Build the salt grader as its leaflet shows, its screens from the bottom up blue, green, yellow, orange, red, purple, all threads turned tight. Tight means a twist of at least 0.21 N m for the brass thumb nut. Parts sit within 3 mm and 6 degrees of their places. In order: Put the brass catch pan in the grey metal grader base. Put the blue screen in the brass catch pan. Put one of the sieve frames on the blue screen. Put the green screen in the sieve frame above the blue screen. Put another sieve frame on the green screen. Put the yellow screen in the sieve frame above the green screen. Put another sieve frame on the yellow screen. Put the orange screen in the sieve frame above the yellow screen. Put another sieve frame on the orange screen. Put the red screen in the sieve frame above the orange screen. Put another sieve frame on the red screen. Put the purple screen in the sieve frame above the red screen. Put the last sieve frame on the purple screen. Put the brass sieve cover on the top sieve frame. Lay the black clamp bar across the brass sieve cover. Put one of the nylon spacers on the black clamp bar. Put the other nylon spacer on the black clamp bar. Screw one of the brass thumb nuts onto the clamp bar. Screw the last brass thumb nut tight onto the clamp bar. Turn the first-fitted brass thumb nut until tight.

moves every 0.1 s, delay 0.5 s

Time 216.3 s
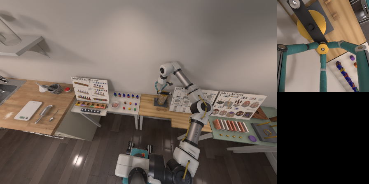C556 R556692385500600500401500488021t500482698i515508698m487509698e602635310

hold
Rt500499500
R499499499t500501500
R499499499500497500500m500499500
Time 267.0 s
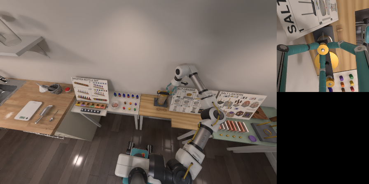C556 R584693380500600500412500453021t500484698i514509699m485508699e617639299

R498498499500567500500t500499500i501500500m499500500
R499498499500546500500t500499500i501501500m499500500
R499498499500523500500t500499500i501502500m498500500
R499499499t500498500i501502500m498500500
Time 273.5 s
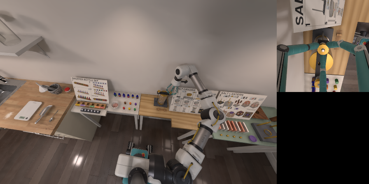C556 R584693380500600500428500430020t500484698i515507699m486509699e617638299

R498498499500526500500
R497498499500518500500i471494489m523480488
R497498499500513499500
R498498499500511499500
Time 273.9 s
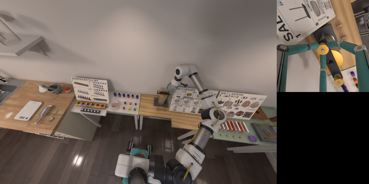C556 R584693380500600500405500468020t500484698i515507699m486509699e617638299

R498498499500511500500
R498498499500511500500
R498498499500511500500
R498499499500497500500t500518494i470495489m522479488
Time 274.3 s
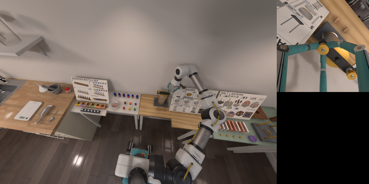C556 R584693380500600500400500493020t500484698i515507699m486509699e616638299

hold
hold
hold
hold
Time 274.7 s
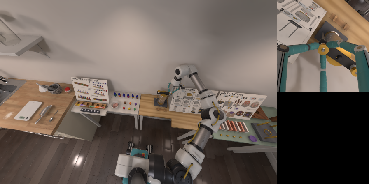C556 R584693381500600500400500508020t500484698i515507699m486509699e616638299

R498498499500498500500t500511497i483496495m515488494
R498497499500496500500t500502499i497499499m503498499
R498497499500495499500t500499500i501500500m499500500
R498497499500495499500t500499500i501501500m499501500
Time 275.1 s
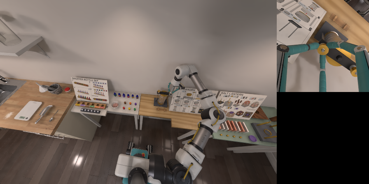C556 R584693381500600500400500502020t500484698i514508699m484508699e616638299

Rt500499500i501501500m499501500
Rt500499500i502502500m498501500
R499498499t500498500i502502500m498501500
Rt500498499m498501500
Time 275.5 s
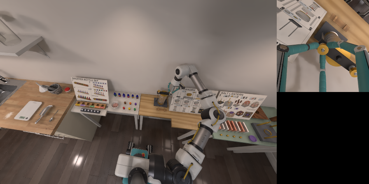C556 R584693380500600500400500498024t500482699i516508699m483509699e616638299

Ri502501500
R499499499500496500500t500499500m499501500
R499499499500477500500t500498501i502501500
R499499500500456500500
R499499500500442500500
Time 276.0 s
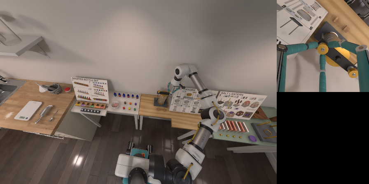C556 R584693380500600500400500496030t500479698i518511699m480511699e616638300

R499499500500438500500
R499499500500436500500m500501500
R499499500500436499500
R499499500500436499500
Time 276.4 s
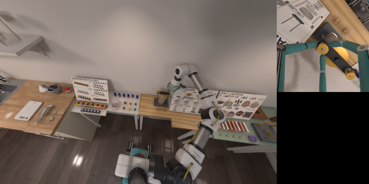C556 R584693381500600500408500461034t500477699i520512699m480511700e616638300

R498498499500436500500
R498498499500436500500
R499498499500436500500t500502500i498499500m502498500
R499499499500436500500t500504500i496498500m504497500
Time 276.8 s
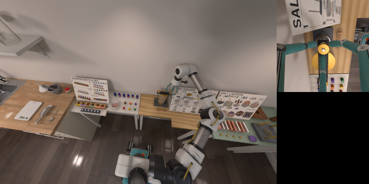C556 R584693381500600500455500411034t500477699i520512699m480512700e616639300

R499499499500439500500i496498500m504497500
R499499499500458500500t500504500i496498500m505497500
Rt500501500i499499500m503499499
Rt500506498i491495497m512495496
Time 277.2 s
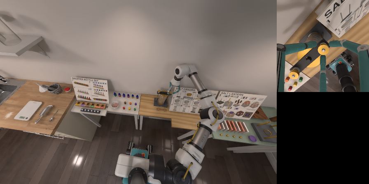C556 R584693381501600500543500410032t500478699i519511699m481511700e616639300

R499499499t500512496i484491494m519491493
Rt500510497i487493495m517492494
R499498499500501500500t500511496i486492494m520491492
R499498499500509500500e500497499
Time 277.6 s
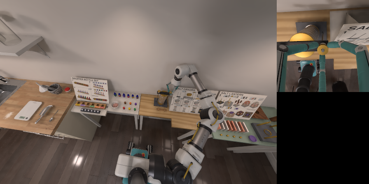C556 R584693381500600500579500439025t500482699i516509699m482509700e616640300

R499498499500519500500
R499498499501525500500m519491493
R499498499501527500500t500512496i482493493m521488492
R500498499500525500500t500514496i479493492m522485491
R500498499500523500500t500516495i476493491m524481489
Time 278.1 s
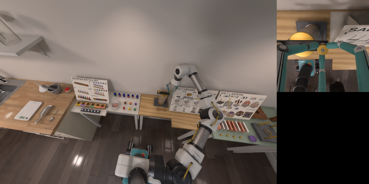C556 R584693381500600500577500436021t500484698i513507698m483508699e616640300

R500498499500521500500i475495491m523480489
R500498498500519499500t500515495i474496491m522478489
R500498498500516499500i474498491m521476489
R499498499500514500500i474499491m520476489
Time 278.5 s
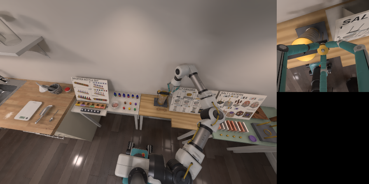C556 R585693381500600500553500415020t500485698i515504698m485511699e617639300

R499498499500510500500i473500491m520476489
R499498499500507500500
R499498498500505500500i473501491m520475489
R499498498501505500500
